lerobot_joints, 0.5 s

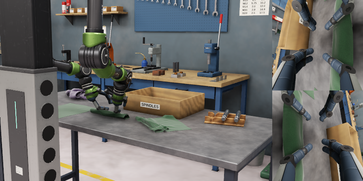R joints -18 -13 89 18 -68 -5, 440 -42 49, 66 42 -62, 69 0 73, 24, tips 0 -22 146, 12 19 146, -12 19 147. L joints -16 -13 89 18 -68 -7, 441 49 49, 66 -42 -62, -69 0 -73, 24, tips 0 22 146, 12 -19 147, -12 -20 146. Torso joints 840. Base. Camera -971 -1190 458, 79 59 -17, 60 -80 0
{"right_j1.pos": -17.9, "right_j2.pos": -13.1, "right_j3.pos": 89.2, "right_j4.pos": 18.2, "right_j5.pos": -67.6, "right_j6.pos": -5.0, "right_grip.pos": 19, "right_thumb_x.pos": 0.0, "right_thumb_y.pos": -22.0, "right_thumb_z.pos": 146.0, "right_index_x.pos": 11.5, "right_index_y.pos": 19.1, "right_index_z.pos": 146.4, "right_middle_x.pos": -11.5, "right_middle_y.pos": 19.5, "right_middle_z.pos": 146.6, "left_j1.pos": -16.4, "left_j2.pos": -13.3, "left_j3.pos": 89.4, "left_j4.pos": 18.3, "left_j5.pos": -68.1, "left_j6.pos": -6.9, "left_grip.pos": 19, "left_thumb_x.pos": 0.0, "left_thumb_y.pos": 21.9, "left_thumb_z.pos": 145.7, "left_index_x.pos": 11.5, "left_index_y.pos": -18.9, "left_index_z.pos": 146.6, "left_middle_x.pos": -11.5, "left_middle_y.pos": -19.6, "left_middle_z.pos": 146.3, "t1.pos": 839.6, "forward.pos": 0.0, "left.pos": 0.0, "turn_left.pos": 0.0}

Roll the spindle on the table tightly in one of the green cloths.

{"right_j1.pos": -17.4, "right_j2.pos": -11.6, "right_j3.pos": 87.3, "right_j4.pos": 18.2, "right_j5.pos": -67.1, "right_j6.pos": -5.7, "right_grip.pos": 21, "right_thumb_x.pos": 0.0, "right_thumb_y.pos": -24.2, "right_thumb_z.pos": 146.1, "right_index_x.pos": 11.5, "right_index_y.pos": 19.7, "right_index_z.pos": 146.3, "right_middle_x.pos": -11.5, "right_middle_y.pos": 19.3, "right_middle_z.pos": 146.9, "left_j1.pos": -15.8, "left_j2.pos": -11.7, "left_j3.pos": 87.3, "left_j4.pos": 18.4, "left_j5.pos": -67.4, "left_j6.pos": -7.7, "left_grip.pos": 22, "left_thumb_x.pos": 0.0, "left_thumb_y.pos": 25.1, "left_thumb_z.pos": 146.4, "left_index_x.pos": 11.5, "left_index_y.pos": -19.2, "left_index_z.pos": 146.7, "left_middle_x.pos": -11.5, "left_middle_y.pos": -19.9, "left_middle_z.pos": 146.4, "t1.pos": 838.9, "forward.pos": -0.1, "left.pos": -0.1, "turn_left.pos": 0.0}
